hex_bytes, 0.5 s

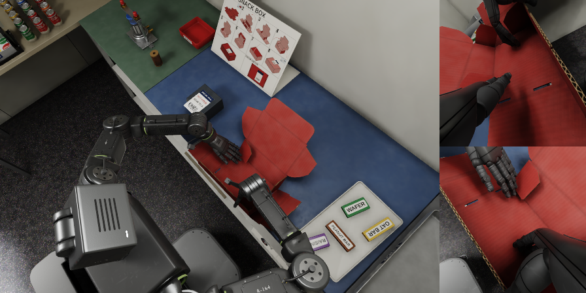R -53 1087 309, -43 84 -33, 38 50 78, 81, tips 13 -7 103, 17 88 105, 3 90 105, -11 90 102, -24 88 86. L -137 1114 502, -13 99 5, -90 -14 42, 25, tips 47 -87 62, 23 -120 81, 4 -128 86, -14 -121 82, -34 -105 70. Base. Camera 1979, -11 90 43, 99 12 0

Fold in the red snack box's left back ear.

8008008008008008000168008008008008008007FE7F880E80C8018018008008007F97F6811800800800B148008008008008008008008008007FD80C80F800800800800800800
